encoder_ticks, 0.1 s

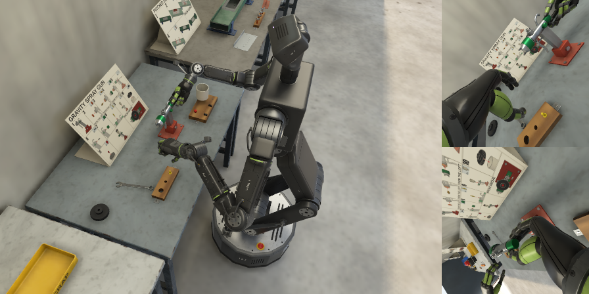R joints 29 25 -22 87 77 -68 95, 536 -70 935, 3 100 -1, 44 -2 -90, 21, tips 13 27 124, 25 63 125, 5 64 125, -10 43 56, -22 41 51. L joints 0 45 -16 132 22 -57 18, 434 210 913, 35 -1 -94, -86 40 -32, 53, tips 15 -13 124, 24 -82 126, 6 -81 125, -10 -40 66, -21 -39 59. Torso joints 455. Base. Camera 19 1005 2042, 14 -62 -77, -95 -29 6
2373,2334,1793,3037,2925,1274,3126,21,13,27,124,25,63,125,5,64,125,-10,43,56,-22,41,51,2044,2557,1865,3548,2298,1397,2248,53,15,-13,124,24,-82,126,6,-81,125,-10,-40,66,-21,-39,59,455,0,0,2048

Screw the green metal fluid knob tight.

2373,2335,1793,3037,2925,1274,3126,33,14,22,124,25,72,125,6,70,125,-10,42,60,-22,41,53,2071,2584,1849,3522,2369,1396,2222,45,15,-18,124,24,-78,125,6,-77,125,-11,-40,65,-20,-39,60,455,0,0,2048
